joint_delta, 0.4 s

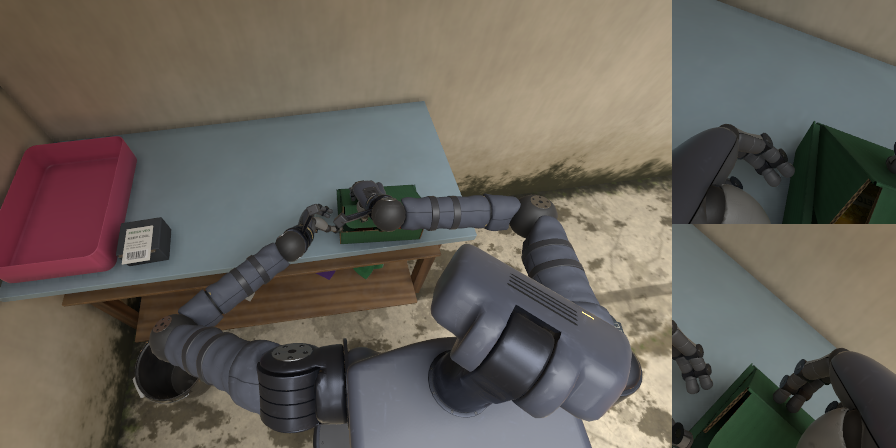R joints 77 12 -87 103 30 -83 81, 542 79 148, 20 6 -98, 96 19 21, 50, tips 15 13 125, 24 78 126, 7 78 125, -10 41 64, -22 39 58. L joints 36 56 -56 117 28 -45 115, 546 153 80, 25 -74 -62, -88 -45 18, 53, tips 15 -12 124, 24 -80 125, 7 -80 125, -10 -40 66, -21 -39 59. Torso joints 654. Base. Camera -15 152 972, 52 -1 -85, -5 -100 -2

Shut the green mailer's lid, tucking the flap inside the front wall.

R498499476475476532508497t500503500i500499500m500500500r500500500l500500500 L492491494483486508496498t497498500i500500500m501500500r500500500l501500499
